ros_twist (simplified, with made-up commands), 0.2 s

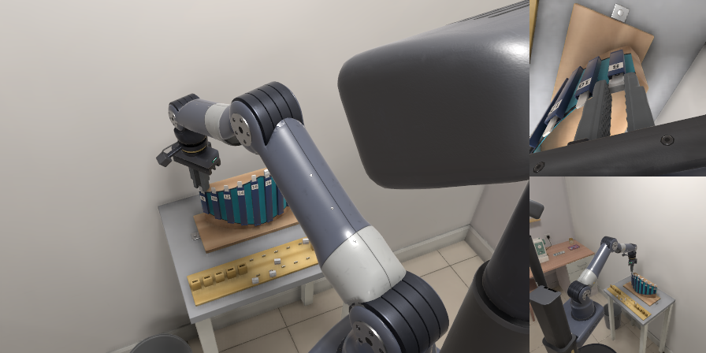R 667 -92 164, 0 0 -100, 97 23 0, 16. Base. Camera -66 370 976, 53 -50 -68, -71 -70 -4

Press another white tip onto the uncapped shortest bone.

twist: {linear: {x: 0.000, y: 0.001, z: -0.005}, angular: {x: 0.00, y: 0.00, z: 0.00}}
gripper: {position: 0.000}
cmd_vel: {linear: {x: 0.000, y: 0.000}, angular: {z: 0.00}}
